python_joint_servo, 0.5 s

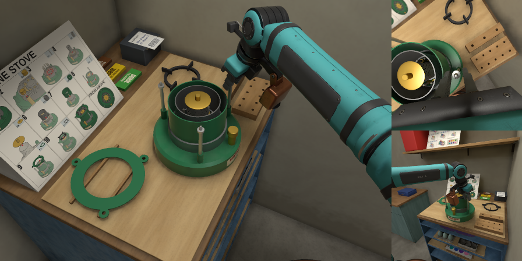R joints 56 -7 99 8 69 157, 412 -477 202, 28 -20 -94, -57 -82 0, 28. Camera 366 248 827, 13 -64 -75, -98 -20 0
arm.servo_j([0.985, -0.131, 1.732, 0.135, 1.207, 2.740])
arm.gripper.move(0.028)

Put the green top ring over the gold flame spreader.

arm.servo_j([0.984, -0.128, 1.683, 0.132, 1.251, 2.746])
